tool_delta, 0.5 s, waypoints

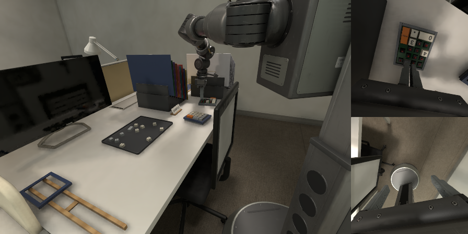R 589 151 836, 0 100 0, 100 0 7, 110. L 150 385 1088, 0 100 0, -29 0 -96, 5. Camera 1184, -3 43 90, 100 6 0

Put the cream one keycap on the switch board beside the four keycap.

R498500499500500500500 L494670493501500477519
